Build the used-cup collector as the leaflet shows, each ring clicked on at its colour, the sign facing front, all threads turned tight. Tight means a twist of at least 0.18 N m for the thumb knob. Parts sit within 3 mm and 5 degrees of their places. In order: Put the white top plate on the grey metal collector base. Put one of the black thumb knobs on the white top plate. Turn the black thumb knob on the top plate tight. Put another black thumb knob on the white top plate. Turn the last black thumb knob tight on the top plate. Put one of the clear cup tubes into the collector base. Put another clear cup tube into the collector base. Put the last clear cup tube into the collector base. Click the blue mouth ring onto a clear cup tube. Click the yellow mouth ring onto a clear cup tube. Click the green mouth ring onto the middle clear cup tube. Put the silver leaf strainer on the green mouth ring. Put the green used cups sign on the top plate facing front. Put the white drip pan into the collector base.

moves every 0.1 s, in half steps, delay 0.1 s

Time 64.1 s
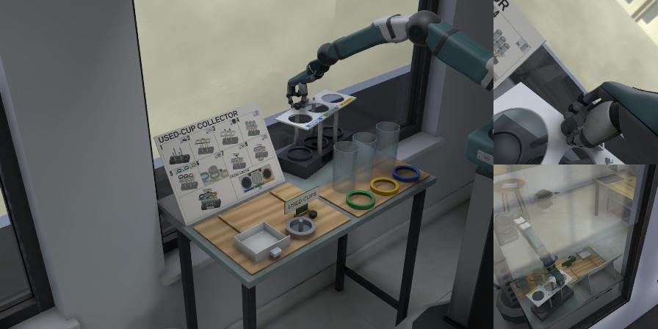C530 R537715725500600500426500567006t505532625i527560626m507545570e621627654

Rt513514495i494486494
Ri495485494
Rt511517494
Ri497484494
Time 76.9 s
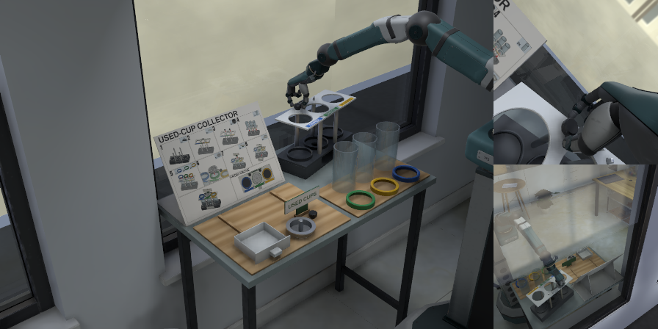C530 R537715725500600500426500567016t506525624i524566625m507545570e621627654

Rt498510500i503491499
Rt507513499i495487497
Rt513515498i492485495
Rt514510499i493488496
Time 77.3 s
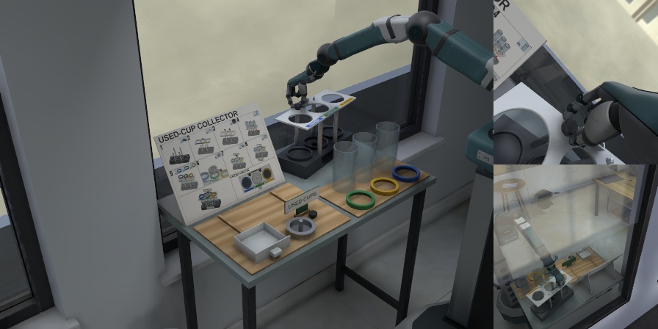C530 R537715725500600500426500567002t501534624i529558625m507545570e621627654

hold
Rt514510498i494488495
Rt513511497i493487494
Rt513513495
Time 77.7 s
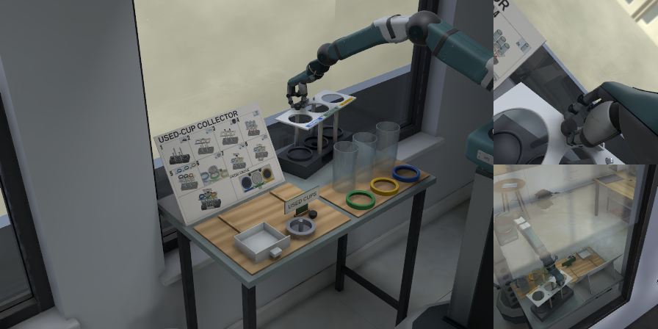C530 R537715725500600500426500567006t505531625i526560626m507545570e621627654

Rt513514495i493486493
Rt512516494
Rt511517495i496484494
Rt509518494i498484494
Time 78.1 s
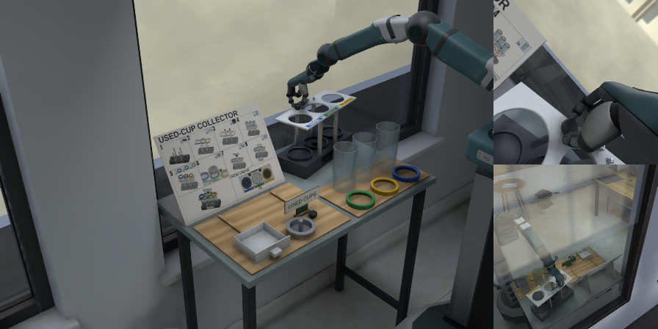C530 R537716725500600500426500567011t513528625i518563625m507545570e621627654

Rt502500500i497501500
Rt500497500i499503500
Rt499495500i500504500
R500500500t497497499i504503499
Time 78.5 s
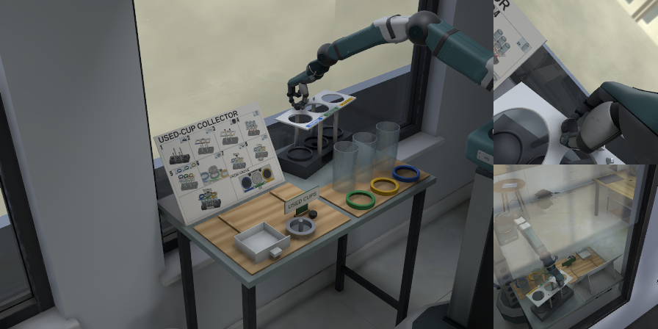C530 R537716725500600500426500567015t514525625i515566625m507545570e621627654

Rt491500499i509500499
Rt486505499i513496500
Rt486508500i512493500
Rt493509500i506492500
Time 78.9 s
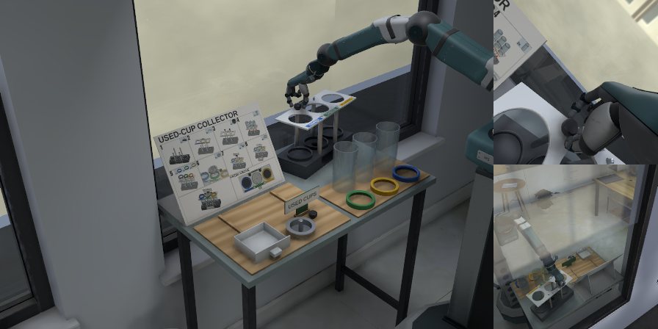C530 R537716725500600500426500567012t501528624i529564625m507545570e621627654

Rt504512500i498489498
Rt512515498i493485496
Rt513514498i492485495
Rt514509499i493488496
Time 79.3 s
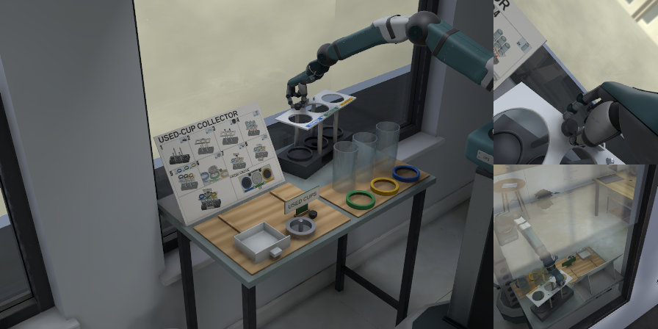C530 R537716725500600500426500567001t501535624i529557625m507545570e621627654

Ri493488495
Rt514510497
Rt514512496i494487494
Rt514514495i494487493
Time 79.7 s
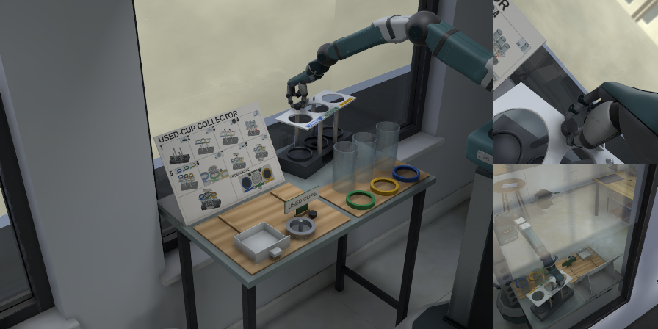C530 R537716725500600500426500567006t505531625i526560626m507545570e621627654

Ri494486494
Rt512516495i495485494
hold
Rt509518494i499484494
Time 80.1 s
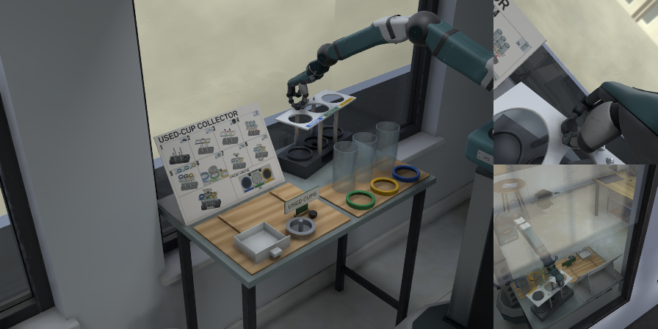C530 R537716725500600500426500567011t513528625i517563625m507545570e621627654

Rt502498499i498502500
Rt500495499i499505500
Rt498496500i501504500
Rt493499500i507502500
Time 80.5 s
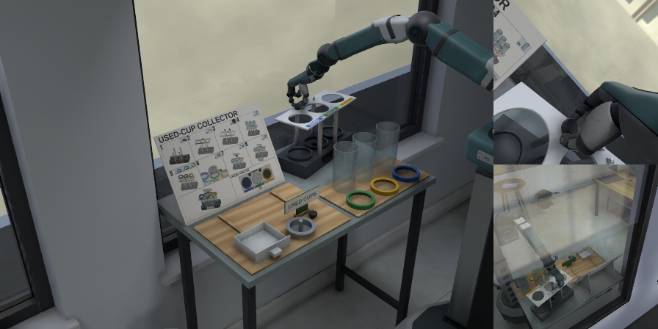C530 R537716725500600500426500567017t514524624i516567625m507545570e621627654

Rt488503500i512497500
Rt486507500i514494500
Rt490508500i509492500
Rt499510500i501490499
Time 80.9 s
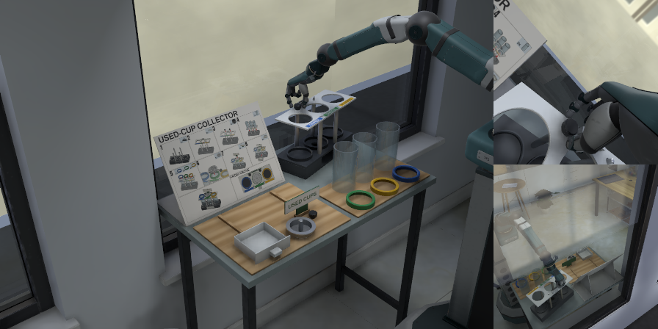C530 R537716725500600500426500567011t501528624i530563625m507545570e621627654

Rt508514499i493486496
Rt512516497i491484494
Rt514510499i493488495
hold
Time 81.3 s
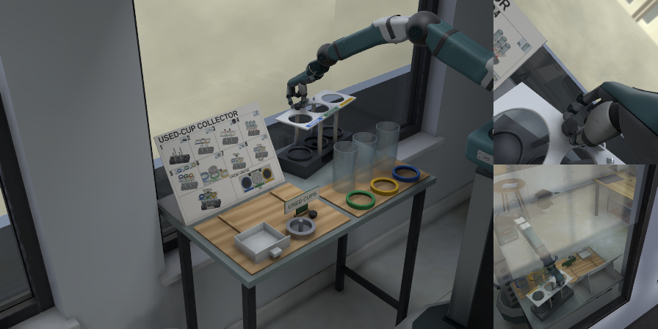C530 R537716725500600500426500567002t501534624i528558625m507545570e621627654

Rt514510498i493488495
Rt514512496i493488494
Rt514513496i493487494
Rt513515495
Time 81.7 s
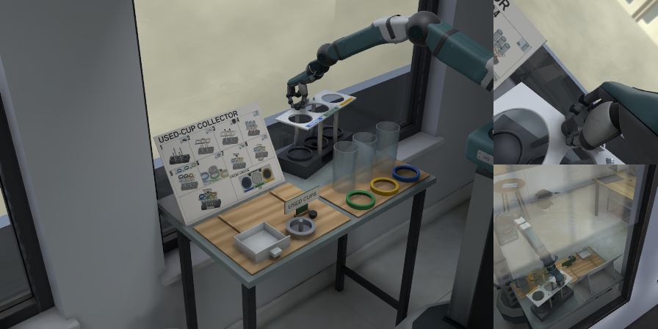C530 R537716725500600500426500567009t507530625i523561625m507545570e621627654

Ri496485494
Rt510517494i496484494
Rt509518494
Rt502499499i497501499
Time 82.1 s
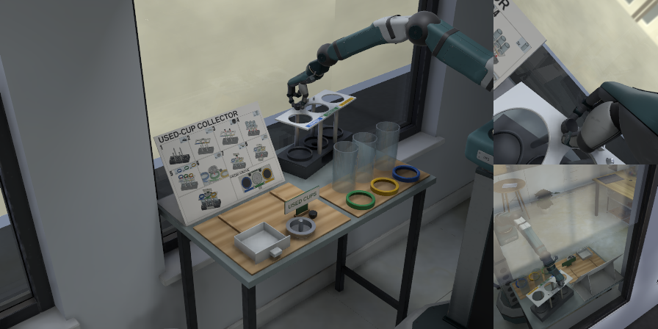C530 R537716725500600500426500567011t515528625i515563625m507545570e621627654

Rt500496500i500504500
Rt499496500i501505500
Rt495498500i505502500
Rt489501500i510499500
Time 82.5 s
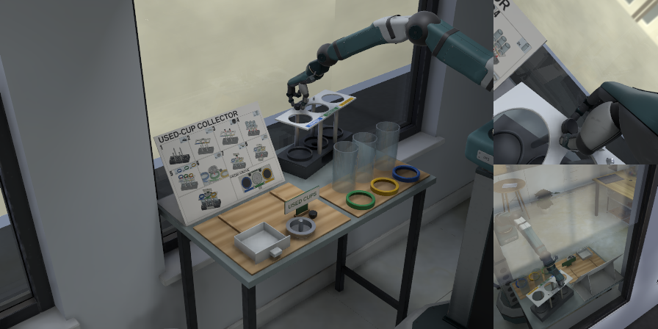C530 R537716725500600500426500567017t514524624i517567625m507545570e621627654

Rt485505500i513495500
Rt487508500i511493500
Rt496509499i505491499
Rt506513498i497488497
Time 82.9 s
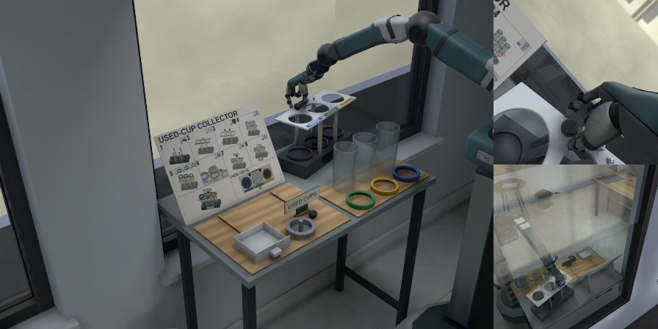C530 R537716725500600500426500567009t498529625i530562625m507545570e621627654

Rt512515498i492485495
Rt514510499
Rt514509499i493488496
Rt514510498
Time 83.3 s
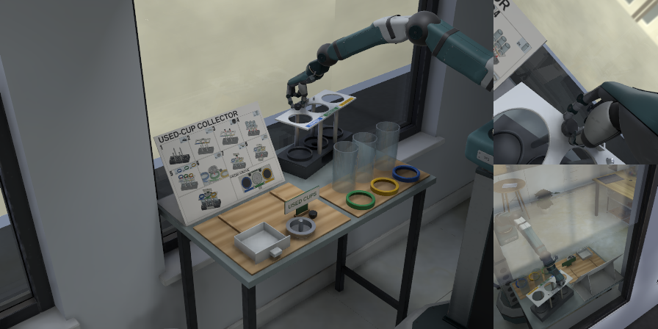C530 R537716725500600500426500567004t503533625i528558625m507545570e621627654

Rt513511497i493487494
Rt513513496i493487494
Rt513514495i493486493
Rt513516495i495486494
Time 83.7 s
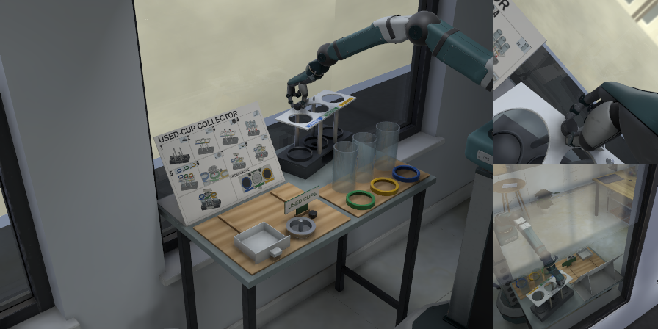C530 R537716725500600500426500567009t508529625i522561625m507545570e621627654

R502500500t511517494i496485494
Rt510518494
Rt503500499i497500499
Rt500497500i499503500
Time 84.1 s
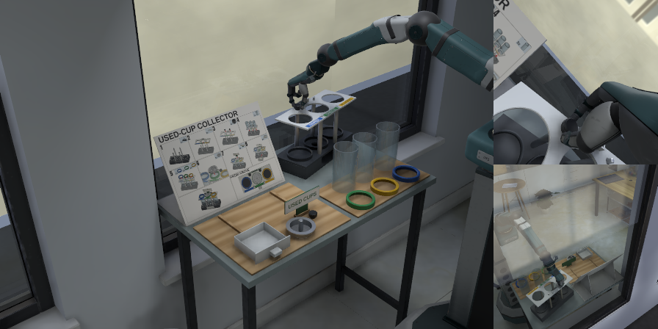C530 R537716725500600500426500567012t515528624i516564625m507545570e621627654

Rt499496500i499504500
Rt497497500i502503500
Rt492499500i508500500
Rt487504500i513496500
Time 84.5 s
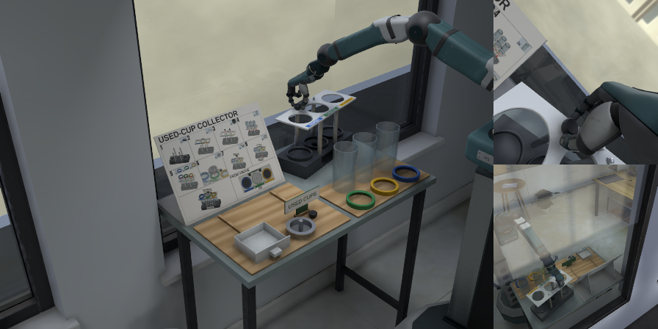C530 R537716725500600500426500567017t513524624i517567625m507545570e621627654

R500500500t486507500i513493500
Rt492509499i508492499
Rt501511499i499490498
Rt510514498i493486496
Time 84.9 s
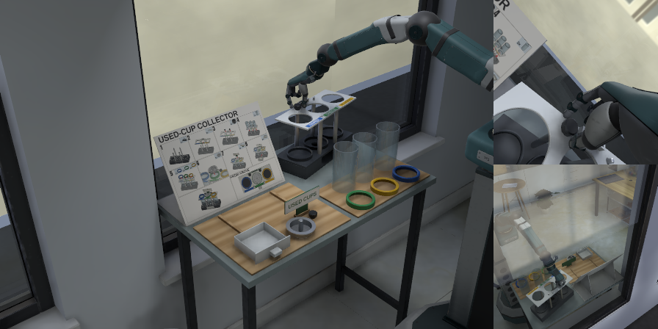C530 R537716725500600500426500567006t499531624i531560625m507545570e621627654

Rt512515498i491485495
Rt514509499i493488496
hold
Rt514511498i494488495
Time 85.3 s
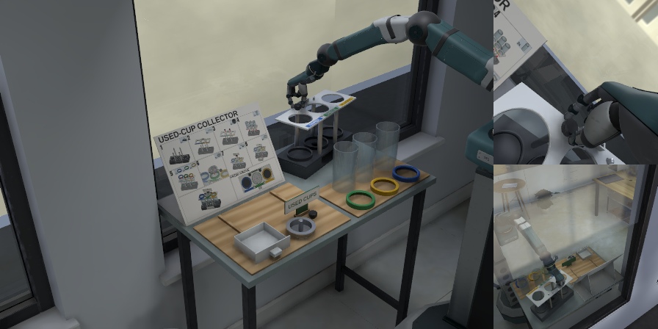C530 R537716725500600500426500567005t504532625i527559626m507545570e621627654

Rt513512497i494487494
Rt513514495i494486493
Rt513515495i495485494
Rt512516494i495485494
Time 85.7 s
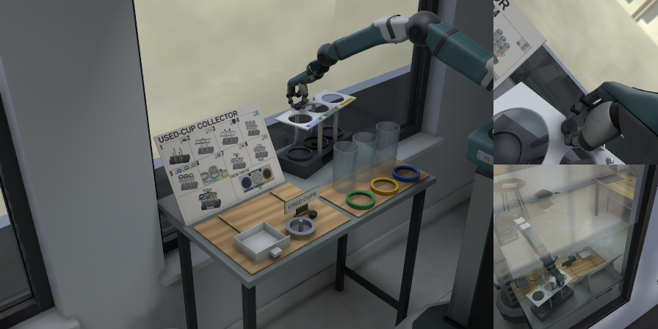C530 R537716725500600500426500567009t510529625i522562625m507545570e621627654

hold
hold
Rt501499500i498502500
Rt500496500i499505500
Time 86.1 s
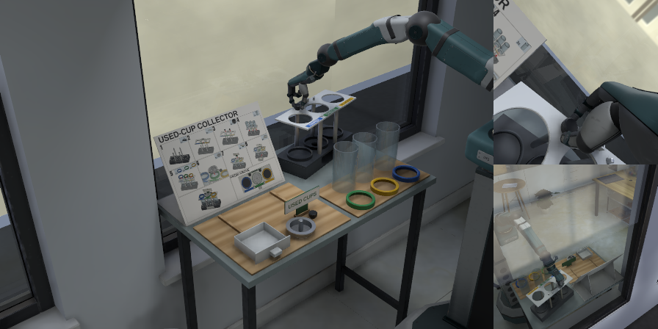C530 R537716725500600500426500567012t515528624i516564625m507545570e621627654

Rt499496500i500504500
Rt494498499i505502499
Rt489502500i511498500
Rt486506500i514494500
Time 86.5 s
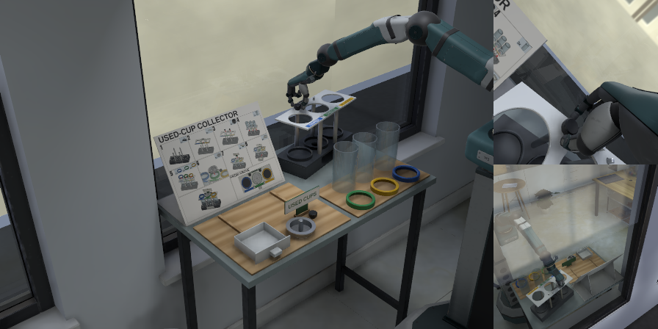C530 R537716725500600500426500567016t509525624i521567625m507545570e621627654

Rt489508500i510492500
Rt497509500i502491499
Rt507513499i495487497
Rt512515498i492484495
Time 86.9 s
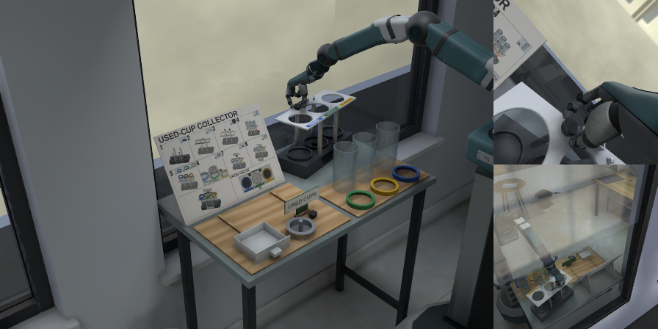C530 R537716725500600500426500567004t500533624i530559625m507545570e621627654

Rt514510499i493487496
Ri493488495
Rt514510498
Rt513511497i493487494
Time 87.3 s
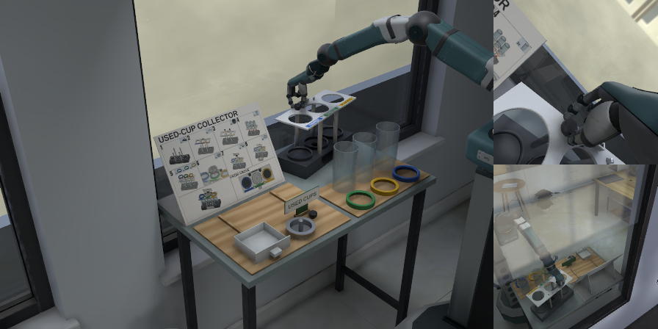C530 R537716725500600500426500567005t504532625i527559626m507545570e621627654

Rt513513496i493487494
Rt513514495i493486493
Rt513516494
Ri497484494
